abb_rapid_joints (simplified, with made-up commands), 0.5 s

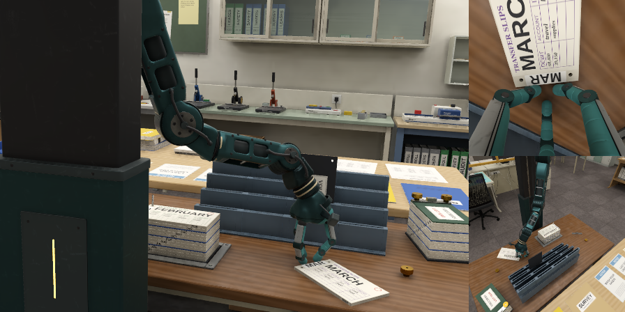R joints 58 13 66 -24 -44 -141, 279 -375 16, 0 0 -100, -10 100 0, 24, tips 0 -20 152, 18 10 153, -17 10 152. Torso joints 783. Base. Camera -815 -430 461, 96 21 -19, 23 -97 4
MoveAbsJ [57.7,12.8,66.0,-24.4,-44.4,-141.0], v10, fine, tool0;
g_MoveTo 23.7;
Set_thumb [0.0,-20.0,152.3];
Set_index [17.7,10.2,152.6];
Set_middle [-17.4,10.0,152.3];
Set_torso [782.8];
Set_base [0.0,0.0,0.0];

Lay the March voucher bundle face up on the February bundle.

MoveAbsJ [63.5,15.7,61.9,-23.7,-42.7,-142.3], v100, fine, tool0;
g_MoveTo 24.0;
Set_thumb [0.0,-19.8,152.2];
Set_index [17.9,10.5,152.2];
Set_middle [-17.4,10.6,152.4];
Set_base [-0.1,-0.1,0.0];
